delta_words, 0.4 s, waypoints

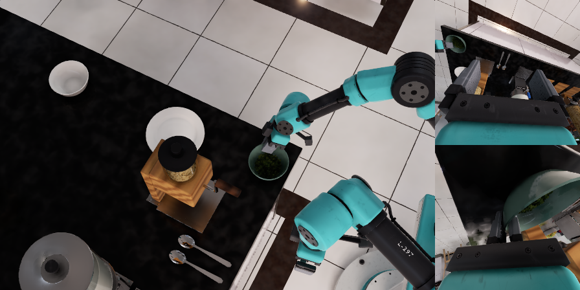R 103 1604 710, -41 86 -29, 1 -31 -95, 9. L 157 1158 274, 0 100 0, -32 0 -95, 94. Camera 1648, -3 91 41, 100 4 0

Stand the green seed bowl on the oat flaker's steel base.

R left 40 up 27 near 18 tipnear 3 cw 7 close 9
